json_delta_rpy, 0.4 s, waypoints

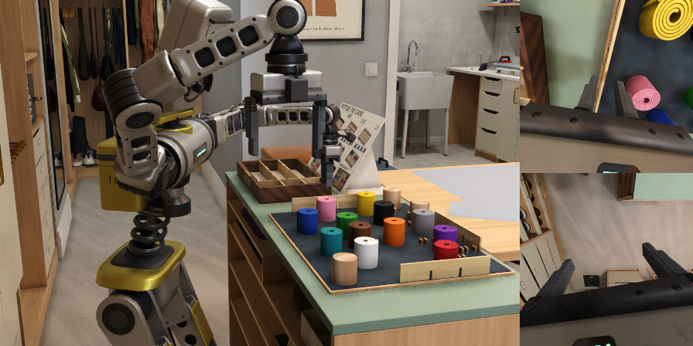R 379 -413 390, 0 0 -100, 81 59 0, 110. L 386 440 101, 0 0 -100, 39 -92 0, 28. Base. Camera 521 -1435 602, -18 95 -24, 98 18 -1

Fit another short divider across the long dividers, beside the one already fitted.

{"right": {"position": {"x": -0.1, "y": 0.2, "z": 0.1}}, "left": {"position": {"x": -3.5, "y": 1.3, "z": -61.1}}}
